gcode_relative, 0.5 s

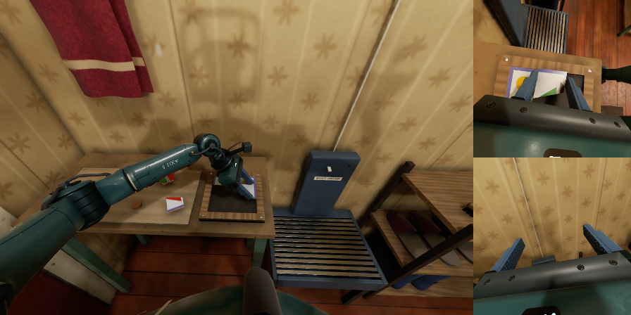R 360 -427 1266, 99 -13 -7, -12 -99 9, 110. L 509 6 829, -1 -60 -80, -100 2 0, 52. Base. Head 6 40. Camera 114 8 1291, 76 8 -64, 10 -100 0

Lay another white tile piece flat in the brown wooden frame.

T2 G91 G1 X0.4 Y-0.6 Z-6.7 A0.0 B0.5 C0.0 S45.7
